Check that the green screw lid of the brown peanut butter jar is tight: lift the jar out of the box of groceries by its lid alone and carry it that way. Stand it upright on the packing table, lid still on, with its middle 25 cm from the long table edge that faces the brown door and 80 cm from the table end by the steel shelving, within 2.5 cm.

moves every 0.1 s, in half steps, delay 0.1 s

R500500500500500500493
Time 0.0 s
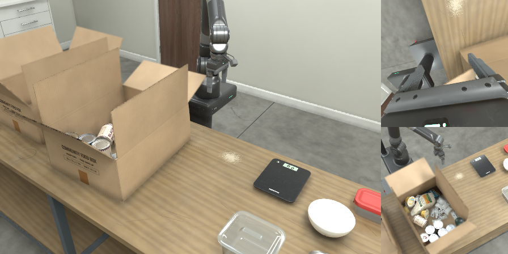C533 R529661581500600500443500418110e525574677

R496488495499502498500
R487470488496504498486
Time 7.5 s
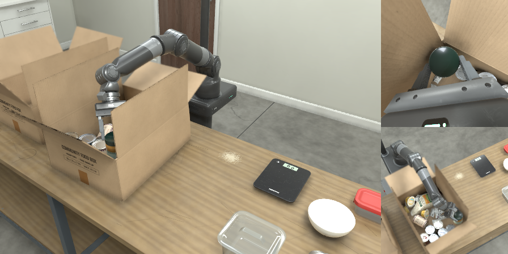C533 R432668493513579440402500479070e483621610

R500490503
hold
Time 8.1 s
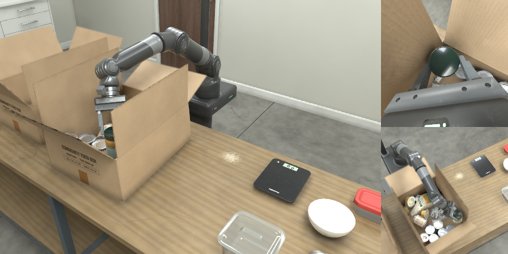C533 R432663494512579440402500480070e483619611

R497408534500504500500
R500396540498506501500
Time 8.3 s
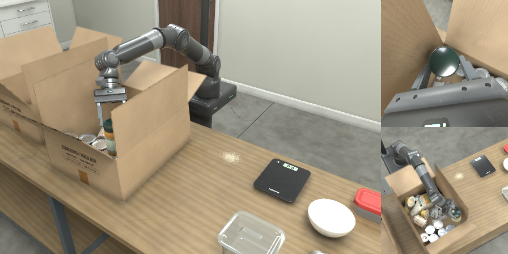C533 R432655497512579440402500481070e484617613

R501392544497506500500
R505392546500506500500
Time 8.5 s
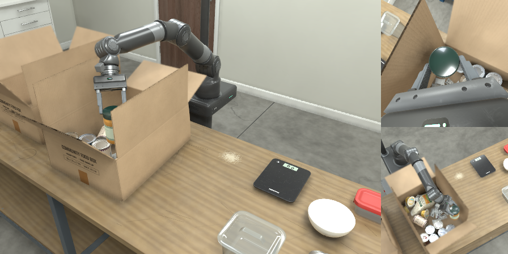C533 R432645501510579439401500483070e485612616

R505392549500506500500
R512392548500508500500
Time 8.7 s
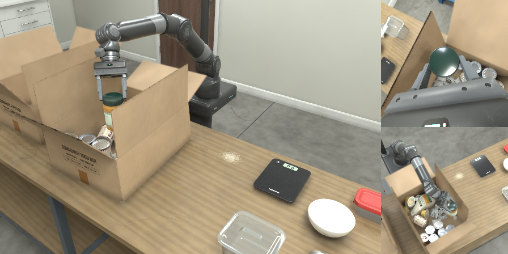C533 R433634506509579439401500486070e486608620

R516392547499508498500
R526394546500508500500
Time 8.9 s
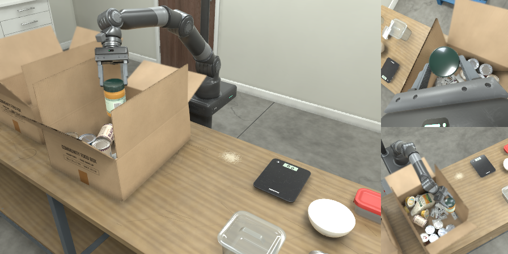C533 R434623511507579439401500489070e488604623

R535398544498508501500
R551402541498508501500
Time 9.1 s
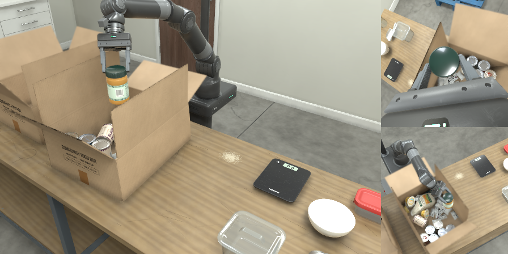C533 R437612516505579439400500492070e490600626

R561412538499508498500
R580424529499506498500
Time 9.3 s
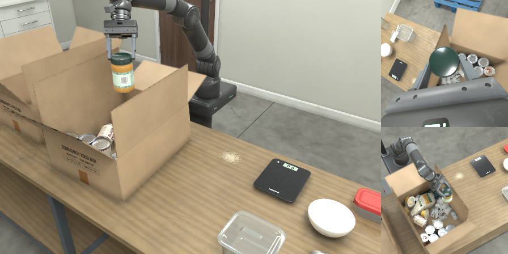C533 R442603520503579439400500495070e494596630

R593438523500506500500
R605458516500506500500
